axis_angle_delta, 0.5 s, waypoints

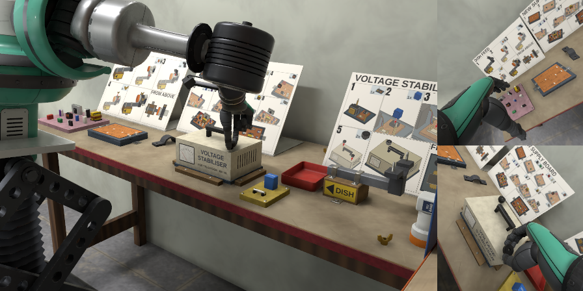R 461 -235 829, -1 -1 -100, 89 46 -1, 18, tips 15 30 124, 24 63 125, 6 64 124, -10 41 61, -21 40 56. L 389 452 982, 0 0 -100, -100 0 0, 96, tips 15 12 123, 21 -106 124, 4 -106 125, -13 -107 122, -28 -104 102. Base. Camera -419 -914 1192, 73 60 -32, 64 -77 1

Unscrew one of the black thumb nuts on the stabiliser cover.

right position: 0.0 -0.1 0.0; rotation: 0.01 0.00 1.00 48.7; gripper: 0.3; thumb: 0.1 1.3 -0.3; index: -0.1 -0.7 -0.2; middle: 0.0 -0.5 -0.2; ring: 0.0 0.0 -0.4; little: 0.0 0.0 -0.3
left position: 0.0 0.0 0.0
base: 0.0 0.0 0.0
